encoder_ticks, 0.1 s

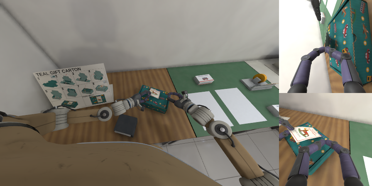R joints 10 24 -33 103 -17 -30 119, 476 -99 140, 72 53 -45, 60 -80 0, 0, tips 0 -8 145, 0 6 146. L joints 22 29 -72 98 18 -18 44, 445 38 131, 74 -60 -29, -34 4 -94, 0, tips 0 5 145, 0 -6 145. Torso joints 578. Base. Head 14 55. Camera 85 17 656, 56 14 -82, 24 -97 0
2161,2318,1676,3220,1853,1707,3406,0,0,-8,145,0,6,146,2301,2382,1233,3163,2258,1843,2550,0,0,5,145,0,-6,145,578,0,0,2048,2207,2673

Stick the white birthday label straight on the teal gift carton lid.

2286,2269,1637,3129,1721,1644,3471,0,0,-6,144,0,2,144,2297,2379,1232,3150,2252,1847,2558,0,0,-12,135,0,22,128,578,0,0,2048,2207,2673
